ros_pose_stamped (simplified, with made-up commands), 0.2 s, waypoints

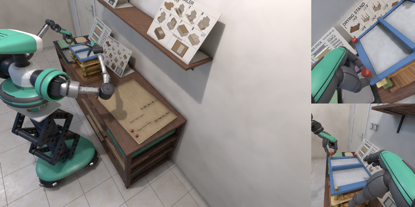R 531 -55 393, 10 64 -77, 84 36 41, 96, tips 15 -12 123, 21 106 124, 4 106 125, -13 107 122, -28 104 102. L 644 279 300, 2 -1 -100, -87 49 -2, 6, tips 16 -32 124, 15 -63 125, 7 -45 63, -10 -43 56, -22 -42 51. Base. Camera -485 -998 1191, 66 20 -72, 40 -91 12
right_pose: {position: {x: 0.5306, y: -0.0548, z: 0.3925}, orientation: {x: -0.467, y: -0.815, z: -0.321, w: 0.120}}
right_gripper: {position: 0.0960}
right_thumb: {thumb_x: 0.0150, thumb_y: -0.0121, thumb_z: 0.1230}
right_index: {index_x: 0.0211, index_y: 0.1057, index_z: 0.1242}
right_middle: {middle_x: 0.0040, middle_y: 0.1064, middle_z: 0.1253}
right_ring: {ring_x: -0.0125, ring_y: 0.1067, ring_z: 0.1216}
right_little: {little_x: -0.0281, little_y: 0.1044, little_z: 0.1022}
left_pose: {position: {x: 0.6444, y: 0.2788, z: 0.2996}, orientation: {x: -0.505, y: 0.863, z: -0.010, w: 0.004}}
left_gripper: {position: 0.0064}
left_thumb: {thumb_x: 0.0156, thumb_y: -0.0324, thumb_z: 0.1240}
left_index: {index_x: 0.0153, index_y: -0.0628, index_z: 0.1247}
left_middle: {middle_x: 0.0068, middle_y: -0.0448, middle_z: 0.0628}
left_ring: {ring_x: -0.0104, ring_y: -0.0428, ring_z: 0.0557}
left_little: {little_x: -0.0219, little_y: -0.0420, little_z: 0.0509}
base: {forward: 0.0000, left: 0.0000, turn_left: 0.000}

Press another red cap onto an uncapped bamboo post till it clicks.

right_pose: {position: {x: 0.5305, y: -0.0549, z: 0.3926}, orientation: {x: -0.467, y: -0.815, z: -0.321, w: 0.120}}
right_thumb: {thumb_x: 0.0149, thumb_y: -0.0120, thumb_z: 0.1231}
right_index: {index_x: 0.0211, index_y: 0.1056, index_z: 0.1243}
right_middle: {middle_x: 0.0039, middle_y: 0.1063, middle_z: 0.1253}
right_ring: {ring_x: -0.0126, ring_y: 0.1067, ring_z: 0.1216}
right_little: {little_x: -0.0282, little_y: 0.1043, little_z: 0.1022}
left_pose: {position: {x: 0.6450, y: 0.2791, z: 0.2933}, orientation: {x: -0.505, y: 0.863, z: -0.010, w: 0.004}}
left_gripper: {position: 0.0000}
left_thumb: {thumb_x: 0.0166, thumb_y: -0.0409, thumb_z: 0.1217}
left_index: {index_x: 0.0165, index_y: -0.0547, index_z: 0.1224}
left_middle: {middle_x: 0.0068, middle_y: -0.0446, middle_z: 0.0634}
left_ring: {ring_x: -0.0106, ring_y: -0.0432, ring_z: 0.0555}
left_little: {little_x: -0.0211, little_y: -0.0411, little_z: 0.0514}
base: {forward: 0.0000, left: 0.0001, turn_left: 0.000}
